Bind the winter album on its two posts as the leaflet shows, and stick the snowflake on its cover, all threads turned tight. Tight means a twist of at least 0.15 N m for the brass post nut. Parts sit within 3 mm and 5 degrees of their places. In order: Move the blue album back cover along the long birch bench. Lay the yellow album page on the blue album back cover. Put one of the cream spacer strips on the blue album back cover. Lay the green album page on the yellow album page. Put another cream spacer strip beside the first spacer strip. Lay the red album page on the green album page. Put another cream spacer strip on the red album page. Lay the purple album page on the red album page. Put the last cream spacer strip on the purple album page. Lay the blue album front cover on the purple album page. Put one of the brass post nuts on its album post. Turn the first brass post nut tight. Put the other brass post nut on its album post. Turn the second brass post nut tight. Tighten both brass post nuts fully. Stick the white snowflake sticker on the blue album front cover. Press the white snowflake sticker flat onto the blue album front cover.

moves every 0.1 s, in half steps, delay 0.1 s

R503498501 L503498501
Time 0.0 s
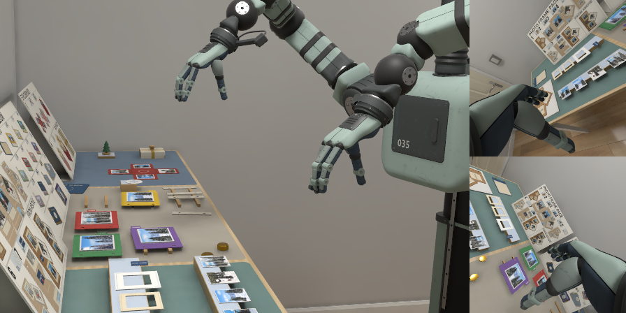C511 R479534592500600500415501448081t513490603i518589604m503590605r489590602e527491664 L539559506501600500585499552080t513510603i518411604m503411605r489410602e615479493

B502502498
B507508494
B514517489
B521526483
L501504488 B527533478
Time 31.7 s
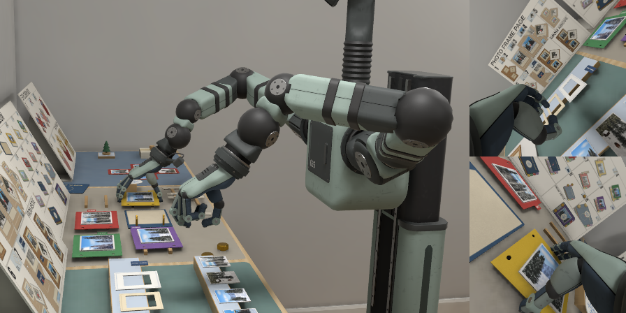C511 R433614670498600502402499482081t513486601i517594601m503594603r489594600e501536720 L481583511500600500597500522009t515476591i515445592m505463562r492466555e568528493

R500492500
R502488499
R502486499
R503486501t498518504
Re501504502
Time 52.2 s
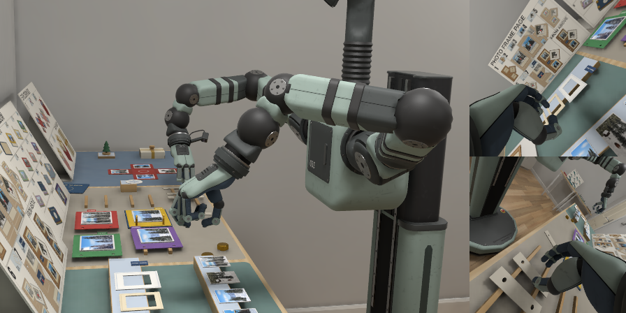C511 R464608677500600500525500403029t512519605i520560605m505560605r491533555e511540728 L481583511500600500597500522009t515476591i515445592m505463562r492466555e568529493

R501528502
R503514501
R503504501
hold
Rt500503500i500499500m500499500
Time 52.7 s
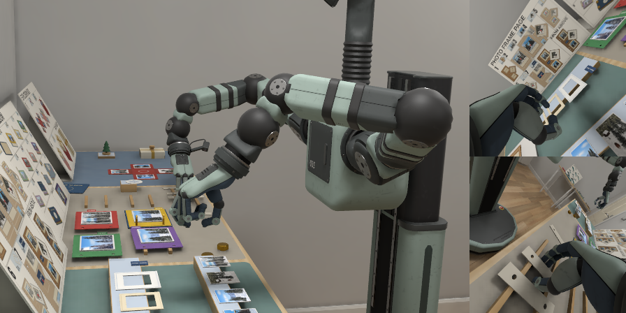C511 R464612678500600500523500403029t512519605i520560605m505560605r491533555e511541728 L481583511500600500597500522009t515476591i515445592m505463562r492466555e568529493

Rt500506500i500496500m500496500
hold
Rt500506500i500496500m500496500
Rt500506499i500496500m500495500
Ri500496500
Ri500499500m500499500
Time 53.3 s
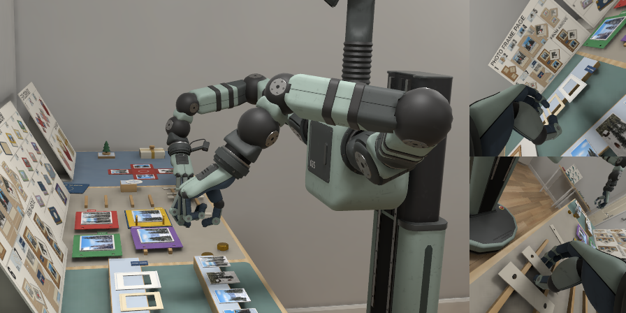C511 R464612678500600501523501403018t512524605i520555605m505554605r491533555e511541728 L481583511500600500597500522009t515476591i515445592m505463562r492466555e568529493

Rt501507498i499498499m500499499r500501498
Rt501507498m500498499r500500497
hold
Ri500499500r500500498
R502494499r500500498
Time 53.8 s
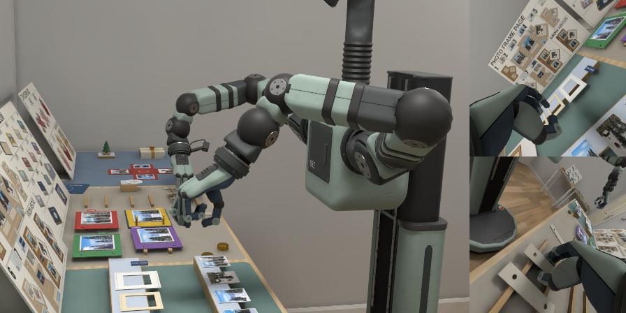C511 R464613678500600500523500403009t513531603i519553604m505552604r491534553e511541728 L481583511500600500597500522009t515476591i515445592m505463562r492466555e568529493

R502490499t500501500i500499500r500500498
R502486499i500499500r500500498
R502480499r500501498
R502474499t500501500i500499500m500499500
R503472501t500501500r500501499
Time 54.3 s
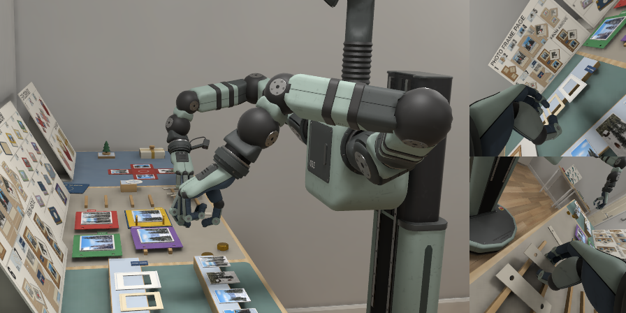C511 R464609678500600500523500403007t513532603i519552605m505552604r491534550e511540728 L481583511500600500597500522009t515476591i515445592m505463562r492466555e568529493

R503474501t500501500i500499500r500501499
R503480501t499494502i500502501m500502501r500499506
R502488499t500499501i500501500m500499500
Rt500503500i500498500m500498500r500500502
Rt500498500i500499500m500500501r500500502
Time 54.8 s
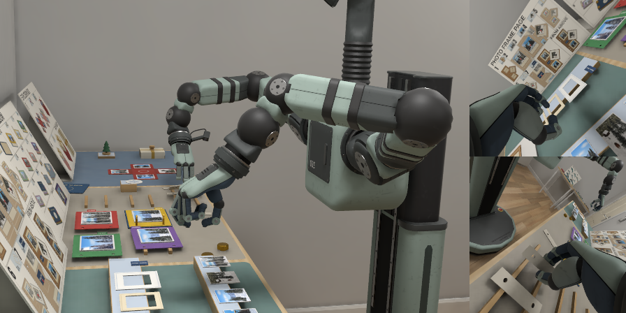C511 R464605678500600500523500403009t513530604i519552605m505551605r491534554e512538728 L481583511500600500597500522009t515476591i515445592m505463562r492466555e568529493

Rt499496501m500501501
hold
hold
Rt500499500
Rt500498500i500503500m500502500
Rt500494500i500506500m500506500
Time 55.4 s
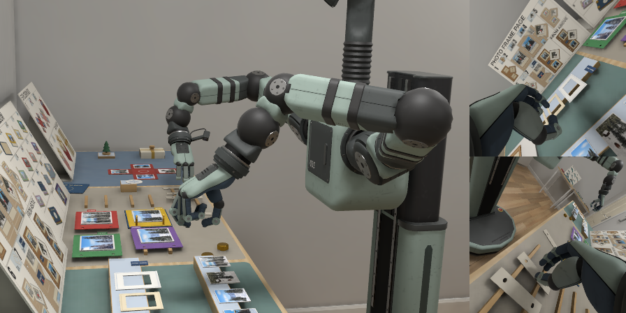C511 R464605678500600500523500403012t512527604i519552605m505552605r491534555e512538728 L481583511500600500597500522009t515476591i515445592m505463562r492466555e568529493

R502496499t500492500i500508500m500508500
R502488499
R500484500m500504500
hold
R503496501
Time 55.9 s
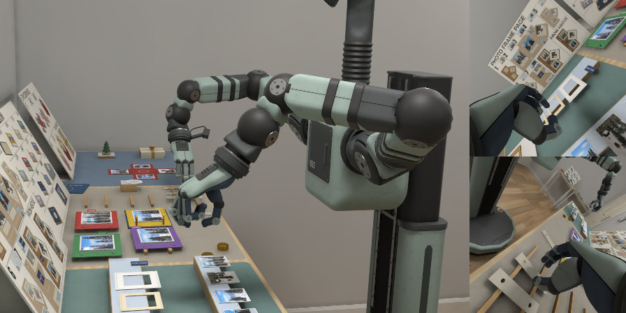C511 R464603678500600500523500403028t512519604i519560605m505560605r491534555e512538728 L481583511500600500597500522009t515476591i515445592m505463562r492466555e568529493

R503498501
hold
R502502499500502500500
R504514498499504498500
R503526496497506499500
R505536496498506501500
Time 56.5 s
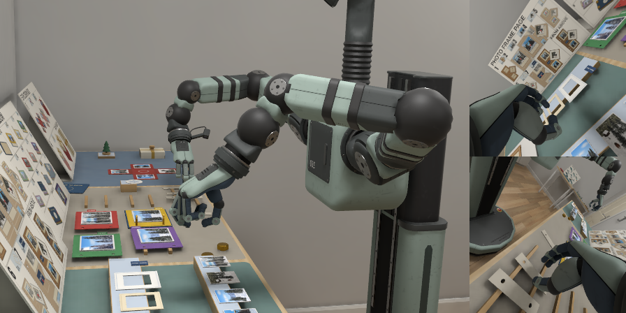C511 R464604678501600500522500402028t512519604i519560605m505560605r491534555e512539729 L481583511500600500597500522009t515476591i515445592m505463562r492466555e568529493

R505538497500506500500
R504532498
R502524499
hold
hold
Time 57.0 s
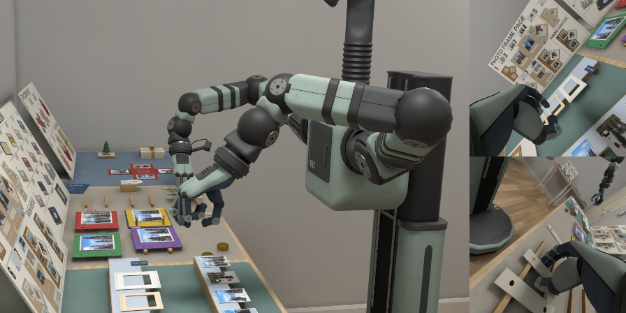C511 R464612677501600500518500402029t512519604i519560605m505560605r491534555e512542729 L481583511500600500597500522009t515476591i515445592m505463562r492466555e568529493

R503502501t500501500m500499500
Rt500505500i500497500m500496500
Rt500506500i500496500m500495500
Rm500495500
Rt500506500i500496500m500495500
Rt500507499i500496500m500496500
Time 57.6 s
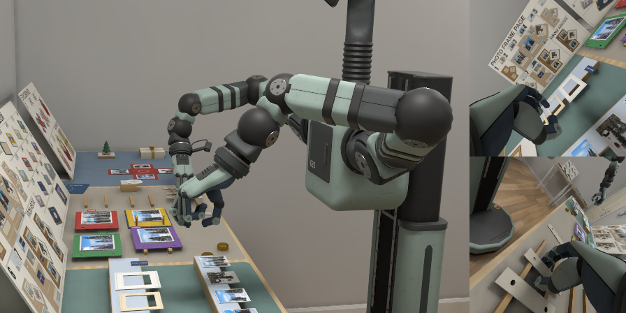C511 R464612677500600500518500402023t512520605i519556605m505555605r491534555e512542729 L481583511500600500597500522009t515476591i515445592m505463562r492466555e568529493

Rt500505499i500498500m500499500
Rt501508498i500499500m500498499r500500499
Rt501510498i500498500m500497499r500500497
Ri500498499
hold
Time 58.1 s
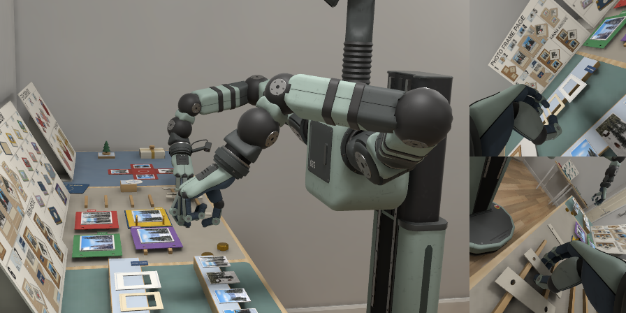C511 R464612677500600500518500402012t513527604i520553605m505551605r491534554e512542729 L481583511500600500597500522009t515476591i515445592m505463562r492466555e568529493

R503498501t500504499i500498499m500498499r500500498
R503494501r500500498
R502488499r500500498
R502482499i500499500r500500498
R503476501t499495502i500502501m500503502r500500505
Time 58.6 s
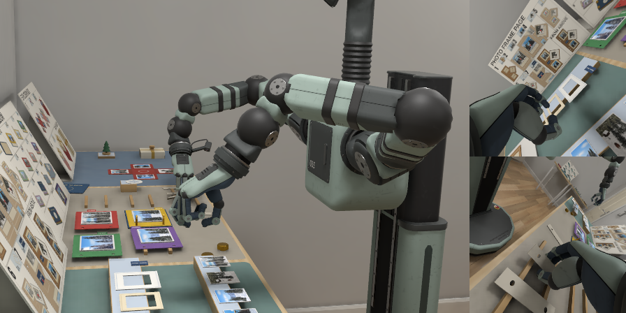C511 R464611677501600500518500402005t513533603i520551604m505548604r491534551e512541729 L481583511500600500597500522009t515476591i515445592m505463562r492466555e568529493

R503472501t500497501i500503501m500502501r500500505
R500472500t500502500i500500501m500499500r500500503
R502476499t500497500i500500501m500501500
R502484499t500497501r500500501
R503494501
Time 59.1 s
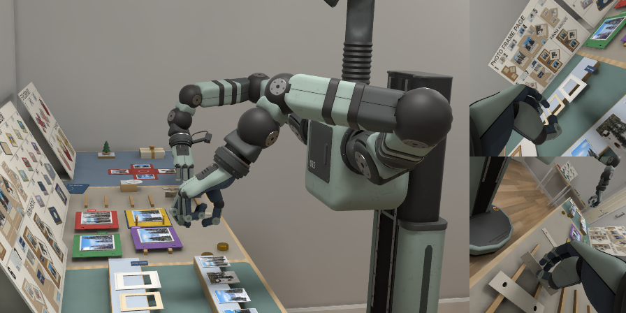C511 R464605677500600500518500402009t513530604i520552606m505550605r491534554e513540729 L481583511500600500597500522009t515476591i515445592m505463562r492466555e568529493

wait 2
Rt500499500m500501501
R502498499t500495500i500504500m500505501
R502490499501500502500t500492500i500507500m500508500
R503484501t500492500i500507500m500507500
R503488501t500495500
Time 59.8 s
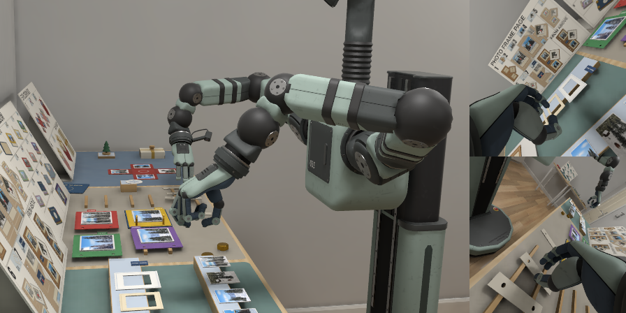C511 R464604677500600500518500402023t513522605i520557606m505557605r491534556e514539729 L481583511500600500597500522009t515476591i515445592m505463562r492466555e568529493

Rm500502500
hold
hold
R503508496500504500500
R504518494500508500500i500501500m500501500
R505528491500512500500
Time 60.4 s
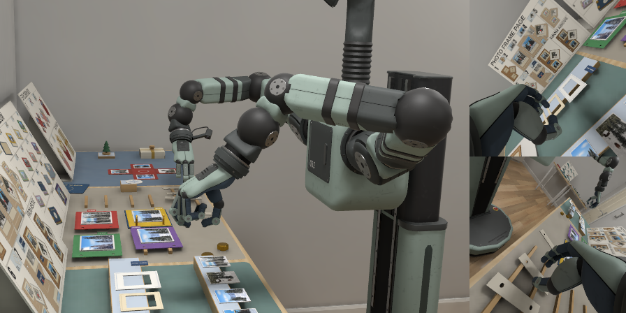C511 R464604677500600500516500401029t512518605i520560606m505560605r491534556e514541730 L481583511500600500597500522009t515476591i515445592m505463562r492466555e568529493

R505532491500510500500
R504530494500506500500
R504526498
R502514499
hold
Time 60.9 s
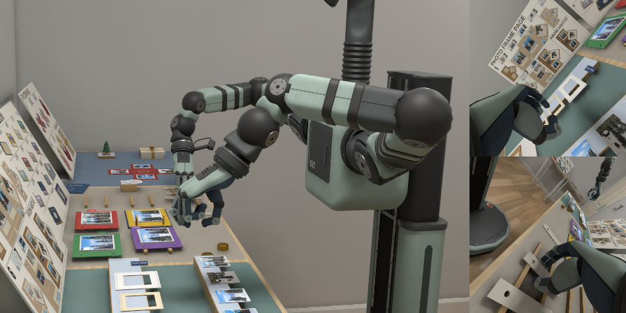C511 R465612675500600500511500401030t512518605i520561606m505561605r491534556e514543731 L481583511500600500597500522009t515476591i515445592m505463562r492466555e568529493

hold
R503498501
Rt500503500i500496500m500498500
Rt500506500i500493500m500495500
Rm500495500
Rt500505500i500494500m500495500
Rt500502500i500498500
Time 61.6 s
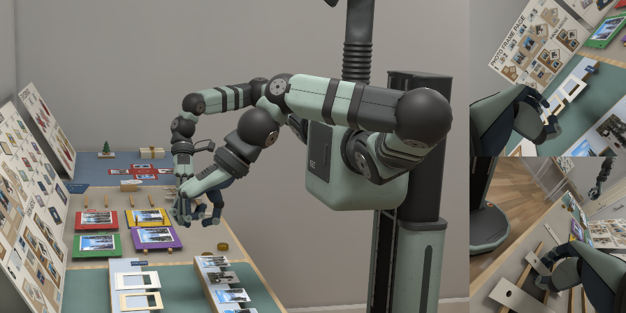C511 R465612675500600500511500401020t513523605i520555606m505556605r491534556e514543731 L481583511500600500597500522009t515476591i515445592m505463562r492466555e568529493

Rt500504499i500496499m500498499r500500499
Rt501507498i500495498m500498499r500500497
hold
Rt501508498i499495499m500496499
Rr500500498
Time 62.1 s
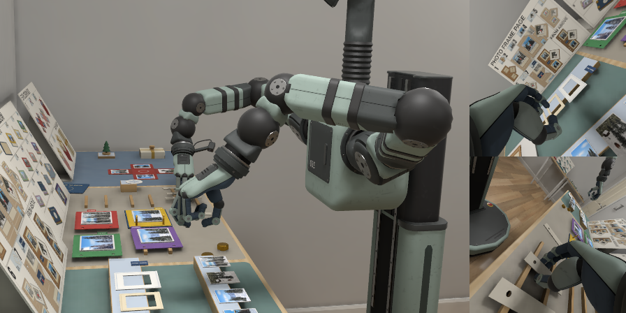C511 R465612675500600500511500401012t513528604i520550605m505554605r491534553e514543731 L481583511500600500597500522009t515476591i515445592m505463562r492466555e568529493

Rr500500498
Rt499496502i501503501m500501501r500500503
Rt499497501i501502500m500501500
Rt500499500i500501500m500499500r500500503
Rt500498500i500503500m500502500
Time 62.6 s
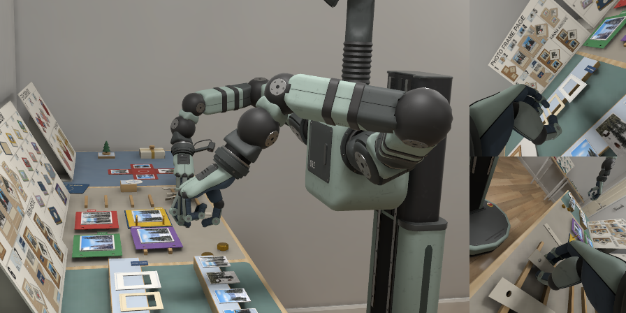C511 R465612675500600500511500401010t513529604i520550605m505552605r491534555e514543731 L481583511500600500597500522009t515476591i515445592m505463562r492466555e568529493

Rt500491501i500509501m500508501
Rt500486501i500513501m500512501
Ri500511500m500510500
Rt500493500
hold
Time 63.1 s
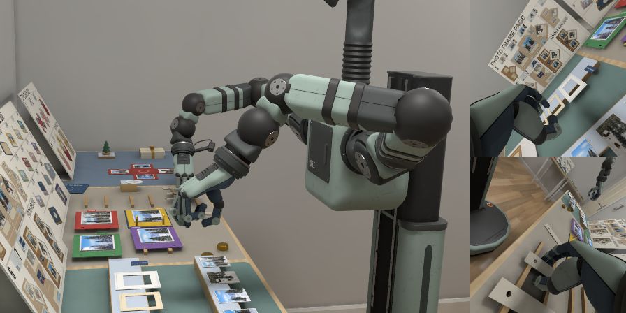C511 R465612675500600500511500401035t513516605i520563605m505563605r491534555e514543731 L481583511500600500597500522009t515476591i515445592m505463562r492466555e568529493

hold
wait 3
R502500499
R501500497
R503496496
hold
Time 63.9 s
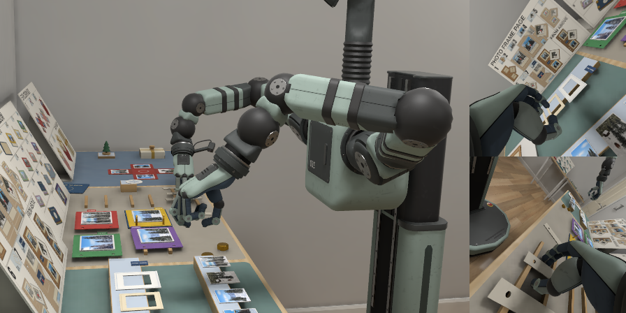C511 R465612675500600500511500401037t513515605i520564605m505564605r491534555e514543731 L481583511500600500597500522009t515476591i515445592m505463562r492466555e568529493

R502496499
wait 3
R502498499500498500500t500503500i500497500m500497500
R502498499500494500500t500505500i500498500m500499500
R500498500500492500500t500502500i500499500
R500498500500492500500t500502500i500499500m500499500
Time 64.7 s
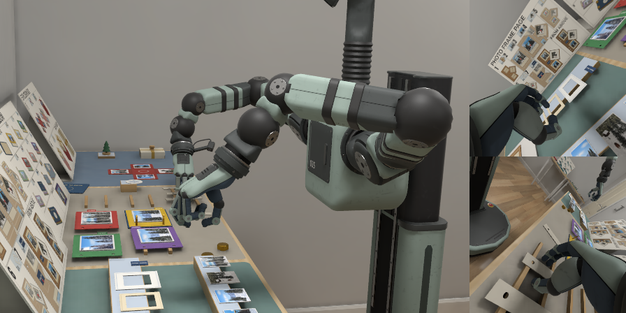C511 R465611675500600500513500401032t513518605i520562605m505562605r491534555e513542730 L481583511500600500597500522009t515476591i515445592m505463562r492466555e568529493

R500498500500490500500t500499500
R499498498498490501500
R499498498500492500500
R502498499500492500500
R502498499500490500500
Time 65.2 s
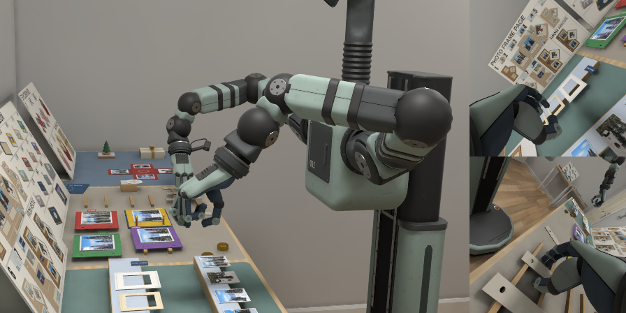C511 R464611674501600500521500402031t513518605i520561605m505561605r491534555e510539728 L481583511500600500597500522009t515476591i515445592m505463562r492466555e568529493

R500498500500490500500
R499498498500490500500
R499500498501492502500
R500500500500492500500
R502498499500492500500
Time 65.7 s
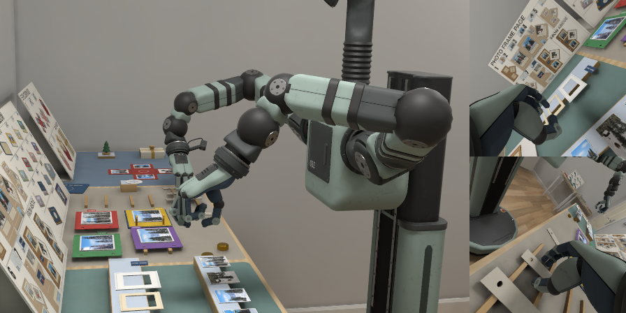C511 R464611674500600500529500404032t513517605i520561605m505561605r491534555e508537725 L481583511500600500597500522009t515476591i515445592m505463562r492466555e568529493

hold
R502498499
hold
Rt500504500i500496500m500497500
Rt500505500i500495500m500496500
Rt500505500i500495500m500496500
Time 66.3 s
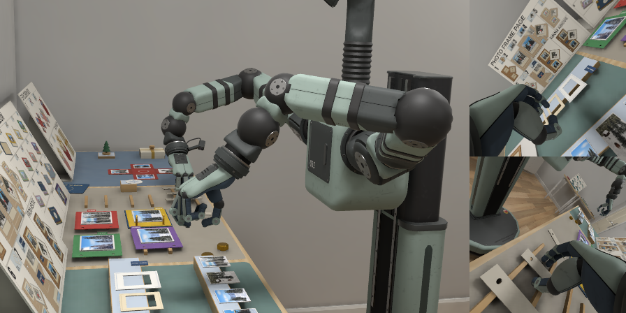C511 R464611674500600500532500405028t513519605i520559605m505560605r491534555e507536725 L481583511500600500597500522009t515476591i515445592m505463562r492466555e568529493

Rt500505500i500495500m500496500
Rt500504500i500495500m500496500
Rt500504500m500496500
Rt500502499i500498499m500499500
Rt501507498i499497499m500499499r500501498
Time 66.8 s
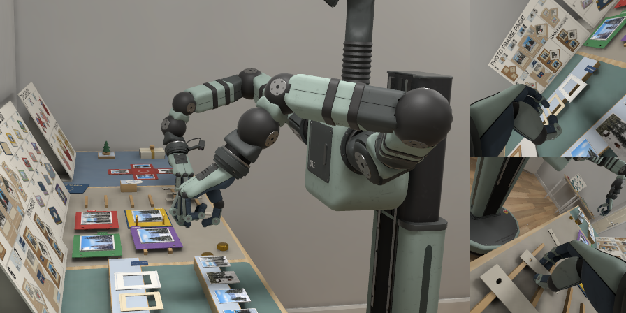C511 R464611674500600500532500405017t513524604i520553605m505555605r491534555e507536725 L481583511500600500597500522009t515476591i515445592m505463562r492466555e568529493

Rm500499499r500500497
Rt500507498i499496499m500497499
Rr500500498
Rr500500498
Rr500500498
hold
Rt501506499i500496499r500501498
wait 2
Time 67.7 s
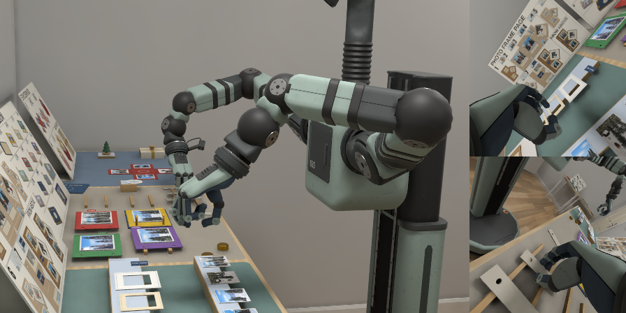C511 R464611674500600500532500405016t513525604i520553605m505554605r491535549e507536725 L481583511500600500597500522009t515476591i515445592m505463562r492466555e568529493

hold
R503502501
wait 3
R501496502
R501492502
R503486501
R503482501t500506498i499496499r500501499
R503476501t500504499m500498500
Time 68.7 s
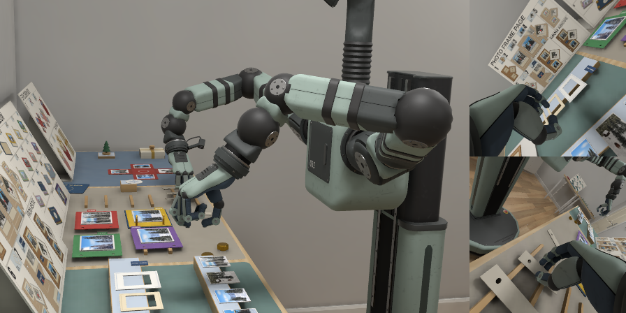C511 R464609674500600500532500405011t513529604i520551605m505553604r491535549e508536725 L481583511500600500597500522009t515476591i515445592m505463562r492466555e568529493

R502472499
R502474499
R502478499t501505499
hold
R503494501i500498500
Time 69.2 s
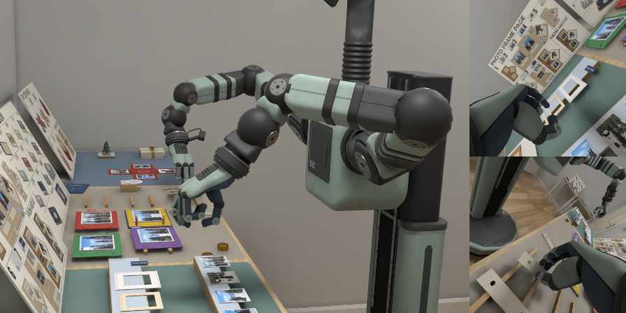C511 R464603674500600500532500405010t512529604i519551605m505552605r491536548e509534725 L481583511500600500597500522009t515476591i515445592m505463562r492466555e568529493

Rt501503499r500500501
Rt501502500
R502500499t501501500i500499500m500499500r500499502
R502506495t501500500r500499503
R504510489m500501500r500499503
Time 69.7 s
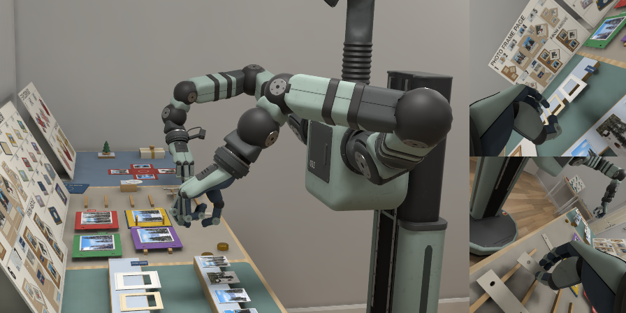C511 R464603674500600500532500405011t513528604i520550605m505552605r491535549e508534725 L481583511500600500597500522009t515476591i515445592m505463562r492466555e568529493

R507514486t499500500i500501500m500499500r500499503
R506516484t499498500m500500501r500499504
R504516489i500502500
R502508495
Rr500500501
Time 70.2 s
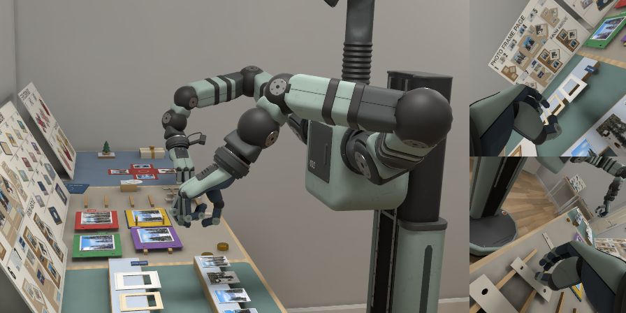C511 R464607671500600500532500405012t513527604i520552605m505552606r491534555e507535724 L481583511500600500597500522009t515476591i515445592m505463562r492466555e568529493

R503500501
R503498501i500501500
Rt500494502i500508502m499496496
Rt500484502i499520502m499487484
Rt500471501i496527501m499484469
Rt500470498i495523499m499490468
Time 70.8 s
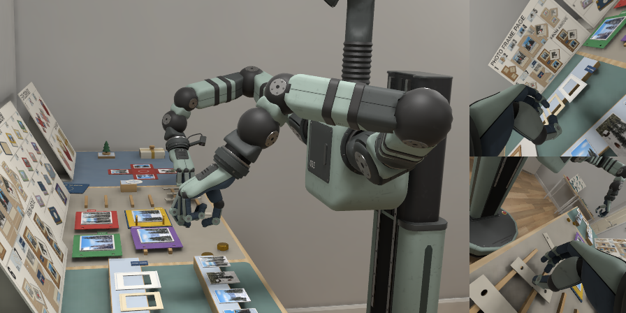C511 R464607671500600500532500405031t512512607i519571608m504539589r491534555e507535725 L481583511500600500597500522009t515476591i515445592m505463562r492466555e568529493

Ri495516497m500499477
Rt500489497i497510497m501501490
Ri498506498m501500494
Rm501500496
hold
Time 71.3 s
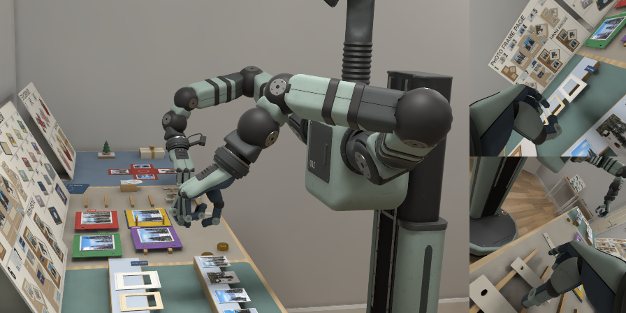C511 R464607671500600500532500405060t512490603i513589604m505537564r491534555e507535725 L481583511500600500597500522009t515476591i515445592m505463562r492466555e568529493

R502494499
R502484499
R502470504t500507501i499497501
R500458513501502497500t500510498i499494502
R496460533502504495500t500513492i500491498
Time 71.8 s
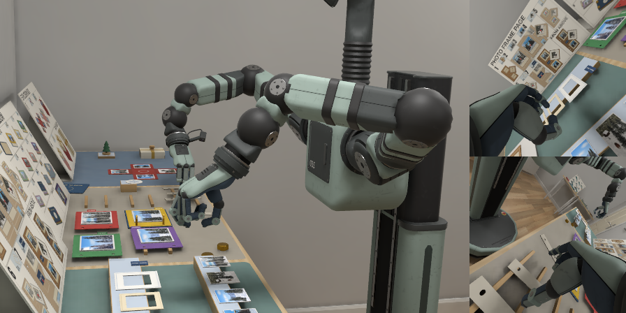C511 R464602672501600500532500405053t512496604i512586605m505537563r491534555e508533725 L481583511500600500597500522009t515476591i515445592m505463562r492466555e568529493

R491476560504506489500t500512488i500490493
R488498572503506488500t500511489i500490489
R488520563504506489500t501510493i500491488
R494530543503504492500t501510497i501491493
R500530522i501491497
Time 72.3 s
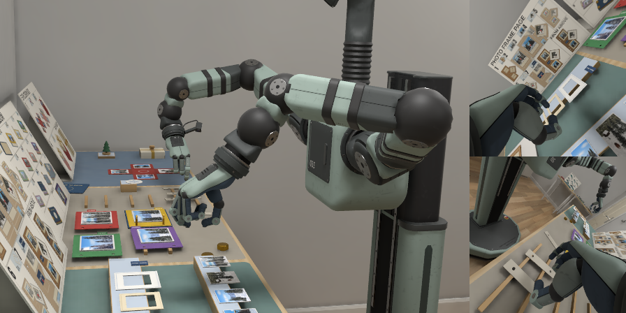C511 R462603687510599502527499404026t513514591i513568592m505537563r491534555e506530722 L481583511500600500597500522009t515476591i515445592m505463562r492466555e568529493

R501522506t500501499i500501500
Rt500504499i500498499m500499498r500500498
R502502499t500499500i500497499m500499500r501500500
Rt501501501i501495500r500500501
Rt500498501i500499500r500500501
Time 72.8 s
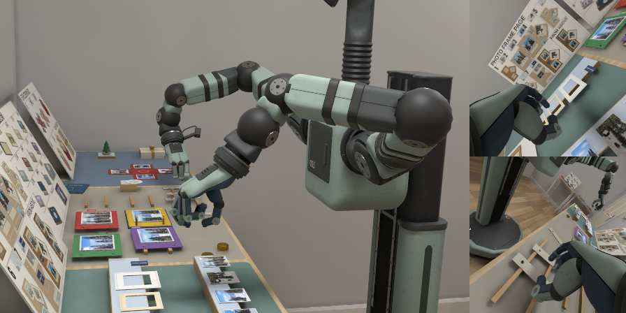C511 R462606687510599502527500404020t514517590i514563591m505536562r492534555e505531722 L481583511500600500597500522009t515476591i515445592m505463562r492466555e568529493

Rt500503499i500496499m500500498r500500499
R503504501t500500499i500499500m500501500r500501500
R503514501t500501499i500497499m500500499r500500499
R504524503t500500501i500500501m500500501r500500501
R502530504501502502500t500500501
R501530502
